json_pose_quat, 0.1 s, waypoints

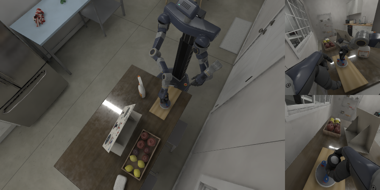R 594 268 106, -2 36 -93, 100 5 0, 27, tips 16 24 124, 24 66 125, 5 67 125, -10 43 56, -22 42 50. L 366 345 244, 28 -45 -85, -96 -20 -21, 47, tips 15 -4 124, 15 -89 126, 7 -44 74, -10 -40 66, -22 -39 60. Base. Camera 1057 512 1425, -25 -31 -92, -68 73 -6
{"right": {"position": [0.594, 0.268, 0.106], "rotation": [0.133, -0.677, -0.713, -0.123], "gripper": 0.027, "thumb": [0.016, 0.024, 0.124], "index": [0.024, 0.066, 0.125], "middle": [0.005, 0.067, 0.125], "ring": [-0.010, 0.043, 0.056], "little": [-0.022, 0.042, 0.050]}, "left": {"position": [0.366, 0.345, 0.244], "rotation": [0.084, 0.728, -0.628, 0.263], "gripper": 0.047, "thumb": [0.015, -0.004, 0.124], "index": [0.015, -0.089, 0.126], "middle": [0.007, -0.044, 0.074], "ring": [-0.010, -0.040, 0.066], "little": [-0.022, -0.039, 0.060]}, "base": [0.000, 0.000, 0.000]}

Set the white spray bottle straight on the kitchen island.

{"right": {"position": [0.595, 0.266, 0.105], "rotation": [0.133, -0.678, -0.713, -0.122], "gripper": 0.013, "thumb": [0.020, 0.065, 0.106], "index": [0.020, 0.046, 0.117], "middle": [0.006, 0.048, 0.117]}, "left": {"position": [0.368, 0.342, 0.244], "rotation": [0.083, 0.728, -0.628, 0.262], "gripper": 0.048, "thumb": [0.015, -0.003, 0.124], "index": [0.015, -0.090, 0.126], "middle": [0.007, -0.044, 0.072], "little": [-0.021, -0.039, 0.059]}, "base": [0.000, 0.001, 0.000]}
